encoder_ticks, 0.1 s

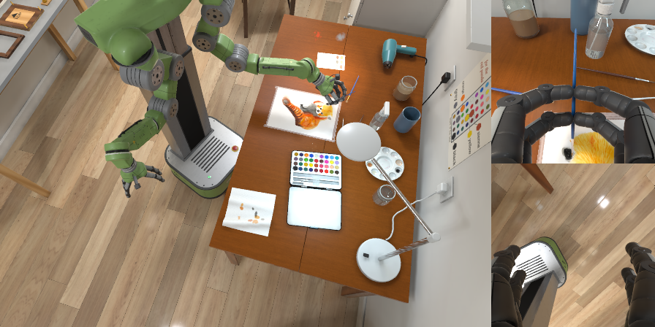R joints 72 -51 79 92 118 157 158, 190 -457 139, 10 -4 -99, -42 -91 -1, 126, tips 18 -74 147, 18 74 147, -18 74 147, -18 -74 147. L joints 28 -24 60 59 20 -47 93, 594 446 80, 76 31 -58, 37 -93 0, 0, tips 18 8 130, 18 -7 130, -18 -7 131, -18 9 131. Torso joints 669. Base. Camera 836 -536 1352, -28 31 -91, 78 63 -3
2863,1473,2943,3094,3389,3832,3847,126,18,-74,147,18,74,147,-18,74,147,-18,-74,147,2367,1772,2735,2714,2273,1514,3103,0,18,8,130,18,-7,130,-18,-7,131,-18,9,131,669,0,0,2048

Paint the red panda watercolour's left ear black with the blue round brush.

2863,1473,2943,3094,3389,3832,3847,126,18,-74,147,18,74,147,-18,74,147,-18,-74,147,2364,1788,2730,2702,2271,1515,3106,0,18,-7,118,19,18,105,-17,17,113,-17,-15,114,669,0,0,2048
